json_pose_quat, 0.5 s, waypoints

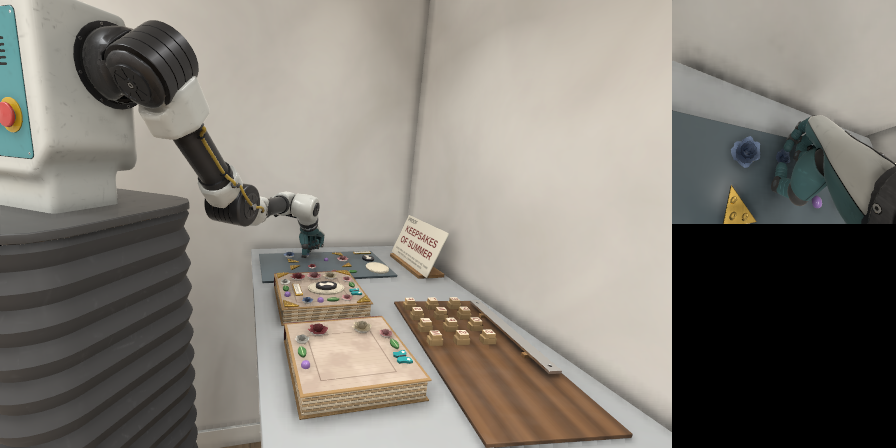R 640 -166 4, 0 0 -100, 98 20 0, 9, tips 17 29 107, 18 63 108, 7 44 69, -10 40 61, -21 40 55. Base. Camera -429 -637 398, 92 32 -23, 34 -94 5
{"arm": {"position": [0.640, -0.166, 0.004], "rotation": [0.001, -0.634, -0.773, -0.002], "gripper": 0.009, "thumb": [0.017, 0.029, 0.107], "index": [0.018, 0.063, 0.108], "middle": [0.007, 0.044, 0.069], "ring": [-0.010, 0.040, 0.061], "little": [-0.021, 0.040, 0.055]}, "base": [0.000, 0.000, 0.000]}

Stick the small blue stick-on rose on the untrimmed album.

{"arm": {"position": [0.641, -0.167, 0.014], "rotation": [0.001, -0.631, -0.776, -0.003], "gripper": 0.000, "thumb": [0.017, 0.035, 0.104], "index": [0.019, 0.057, 0.105], "middle": [0.007, 0.044, 0.063], "ring": [-0.010, 0.041, 0.057], "little": [-0.021, 0.041, 0.052]}}
